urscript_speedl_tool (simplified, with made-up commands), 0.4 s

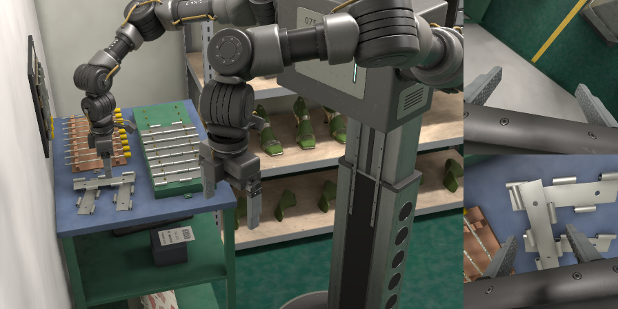R -389 1038 1568, 0 100 0, 20 0 -98, 72. L -17 691 909, 0 100 0, 66 0 -75, 110. Base. Camera 1105, -1 54 84, 100 2 0

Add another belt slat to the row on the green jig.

right: speedl(in_tool([0.001, 0.000, 0.053, 0.00, 0.00, 0.00]), a=5)
right: rq_move(89)
left: speedl(in_tool([0.000, 0.000, 0.000, 0.00, 0.00, 0.00]), a=5)
left: rq_move(0)
set_base([0.000, 0.000, 0.000])
